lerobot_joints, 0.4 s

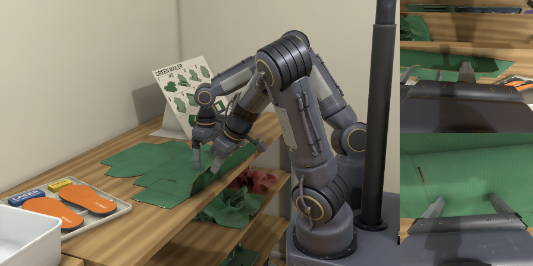R joints -27 39 -13 86 -13 62 28, 509 -97 15, 1 0 -100, 9 100 0, 110. L joints -14 11 24 125 -55 44 68, 396 77 66, 48 -4 -88, 8 100 0, 0. Torso joints 391. Base. Camera -160 1219 578, 44 -84 -30, -89 -45 -4
{"right_j1.pos": -26.6, "right_j2.pos": 38.8, "right_j3.pos": -13.1, "right_j4.pos": 85.6, "right_j5.pos": -12.9, "right_j6.pos": 61.8, "right_j7.pos": 27.6, "right_grip.pos": 100, "left_j1.pos": -14.0, "left_j2.pos": 11.4, "left_j3.pos": 23.8, "left_j4.pos": 125.0, "left_j5.pos": -54.9, "left_j6.pos": 43.8, "left_j7.pos": 67.9, "left_grip.pos": 0, "t1.pos": 391.3, "forward.pos": 0.0, "left.pos": 0.0, "turn_left.pos": 0.0}

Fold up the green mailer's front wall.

{"right_j1.pos": -26.2, "right_j2.pos": 39.6, "right_j3.pos": -13.0, "right_j4.pos": 86.5, "right_j5.pos": -12.8, "right_j6.pos": 60.9, "right_j7.pos": 27.2, "right_grip.pos": 100, "left_j1.pos": -8.6, "left_j2.pos": 26.0, "left_j3.pos": 23.8, "left_j4.pos": 103.2, "left_j5.pos": -40.3, "left_j6.pos": 57.1, "left_j7.pos": 47.0, "left_grip.pos": 0, "t1.pos": 390.4, "forward.pos": -0.1, "left.pos": -0.1, "turn_left.pos": 0.0}
